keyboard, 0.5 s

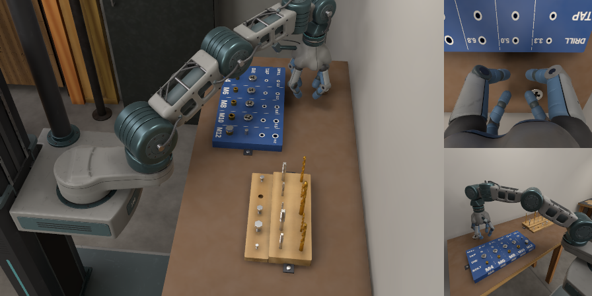R 231 931 1162, 0 100 0, 78 0 63, 49, tips 0 -34 158, 34 0 157, 0 34 158, -34 0 158. Base. Camera 980, -1 71 70, 100 2 0

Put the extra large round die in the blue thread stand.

> d7 r20 w5 i2 q6 l2 x13 thumb 0 7 0 index -5 0 0 middle 0 -6 0 ring 7 0 0
